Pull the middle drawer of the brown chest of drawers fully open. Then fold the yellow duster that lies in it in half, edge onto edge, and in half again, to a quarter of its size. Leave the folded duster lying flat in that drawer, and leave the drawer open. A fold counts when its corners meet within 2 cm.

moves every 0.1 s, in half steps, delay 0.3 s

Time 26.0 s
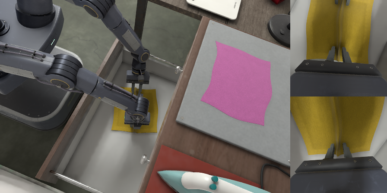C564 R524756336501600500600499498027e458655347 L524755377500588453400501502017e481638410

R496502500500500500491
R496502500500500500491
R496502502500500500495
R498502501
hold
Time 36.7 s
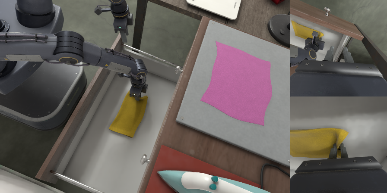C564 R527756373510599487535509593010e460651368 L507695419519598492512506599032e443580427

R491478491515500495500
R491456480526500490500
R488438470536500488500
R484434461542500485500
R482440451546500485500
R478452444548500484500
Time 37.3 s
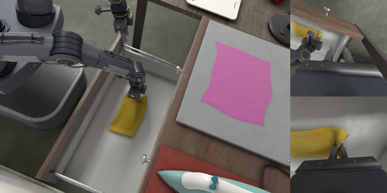C564 R526750370515599500534495594009e458639355 L507695419519598492512506599032e443580427

R479462441547500482500
R482472453537500485500
R487478467526500490500
R492488484514500496500
R497496495
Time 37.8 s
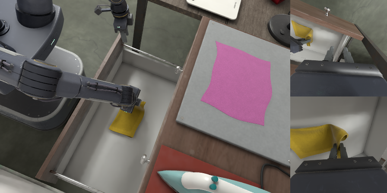C564 R521738357528588537531455584009e445636318 L507695418519598492512506599032e443580427

hold
hold
hold
R495502489504500498500
R488506475507500497500
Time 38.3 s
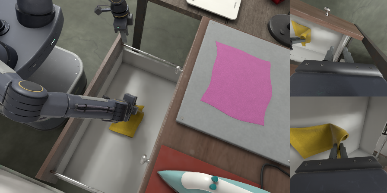C564 R520736354531584545529447579009e441638313 L507695418519598492512506599032e443580427

R480514452513500494500
R475522441515500493500
R475530437517500494500
R477534447515500495500
R481540454511500495500
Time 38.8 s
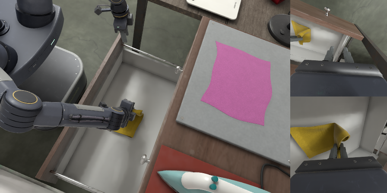C564 R516739345534579551527440575009e435645304 L507695418519598492512506599032e443580427

R485540463509502496500
R489532472507502497500
R493522481504500498500
R496510491502500499500
hold
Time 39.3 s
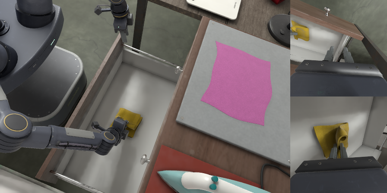C564 R512748334537572559525431568009e427659297 L507695418519598492512506599032e443580427

hold
hold
hold
R498498501500500500519
hold
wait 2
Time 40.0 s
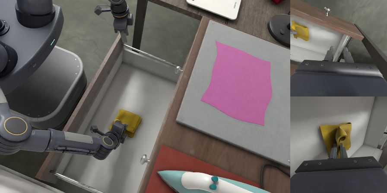C564 R511750333537571559525431568009e426661297 L507695418519598492512506599032e443580427

R500498500
R497492495
R491482486
R484464474498500501500
R480448467493500503500e478452482
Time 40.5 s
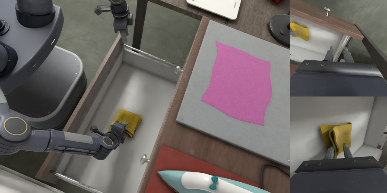C564 R511750332537571560525431567028e426661296 L507695418519598492512506599032e443580427

R487430467479500507500
R492412468466500512500
R497396470455500517500
R498390468450502521500
R499390470448502522500
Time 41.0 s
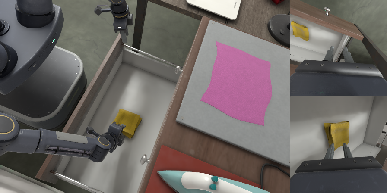C564 R508735325534580549528441576028e424643295 L507695418519598492512506599032e443580427

R500392471449502519500
R501414478460500514500
R500442485474500510500
R498470490485500507500
hold
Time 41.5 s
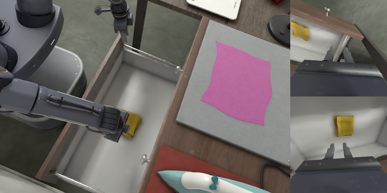C564 R508708317519597511536483592028e429610314 L507695418519598492512506599032e443580427

R500498500
hold
hold
hold
hold
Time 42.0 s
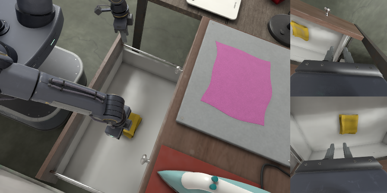C564 R508705316516599505536490593028e430608317 L507695418519598492512506599032e443580427

hold
hold
hold
hold
hold
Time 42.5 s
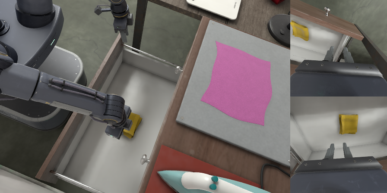C564 R508705316516599505536490593028e430608317 L507695418519598492512506599032e443580427

hold
hold
hold
hold
hold
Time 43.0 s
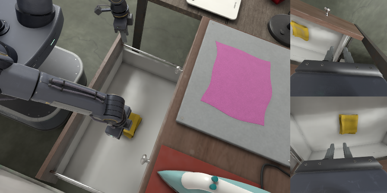C564 R508705316516599505536490593028e430608317 L507695418519598492512506599032e443580427

done
